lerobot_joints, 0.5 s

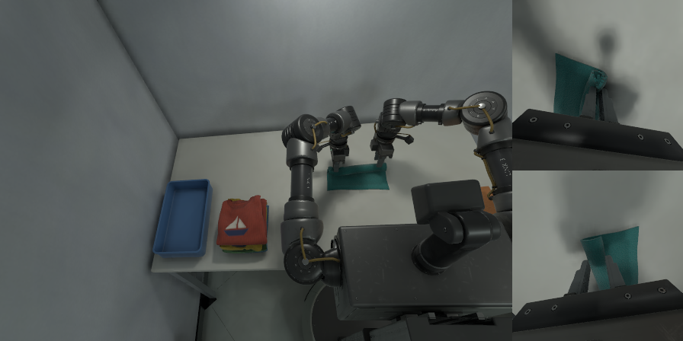R joints 107 3 -123 80 -62 29 77, 555 -82 61, -13 1 -99, -99 1 13, 29. L joints 102 0 -126 71 -64 35 69, 555 88 28, -22 1 -97, 97 -3 -22, 8. Torso joints 635. Base. Camera -127 278 1074, 55 13 -83, 1 -99 -14
{"right_j1.pos": 106.7, "right_j2.pos": 3.4, "right_j3.pos": -123.1, "right_j4.pos": 79.6, "right_j5.pos": -62.4, "right_j6.pos": 29.1, "right_j7.pos": 77.1, "right_grip.pos": 26, "left_j1.pos": 102.0, "left_j2.pos": 0.5, "left_j3.pos": -126.3, "left_j4.pos": 70.5, "left_j5.pos": -64.0, "left_j6.pos": 35.0, "left_j7.pos": 68.6, "left_grip.pos": 7, "t1.pos": 634.5, "forward.pos": 0.0, "left.pos": 0.0, "turn_left.pos": 0.0}

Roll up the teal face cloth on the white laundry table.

{"right_j1.pos": 106.1, "right_j2.pos": 2.3, "right_j3.pos": -124.1, "right_j4.pos": 76.2, "right_j5.pos": -63.1, "right_j6.pos": 32.3, "right_j7.pos": 74.8, "right_grip.pos": 26, "left_j1.pos": 101.9, "left_j2.pos": 0.5, "left_j3.pos": -126.3, "left_j4.pos": 70.5, "left_j5.pos": -64.0, "left_j6.pos": 35.0, "left_j7.pos": 68.5, "left_grip.pos": 7, "t1.pos": 634.4, "forward.pos": 0.0, "left.pos": 0.0, "turn_left.pos": 0.0}
